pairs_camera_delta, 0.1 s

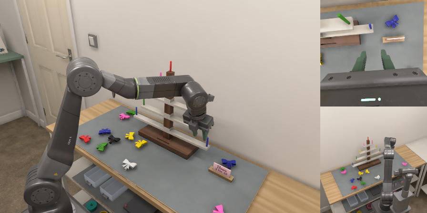R 165 119 976, 20 70 69, 78 31 -54, 37. Base. Camera 773, 2 -88 -48

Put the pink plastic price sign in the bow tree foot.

position x=+42 y=+56 z=+7 rotation rx=-0.4 ry=+0.0 rz=-0.1 | base forward=+0 left=+0 turn_left=+0.0
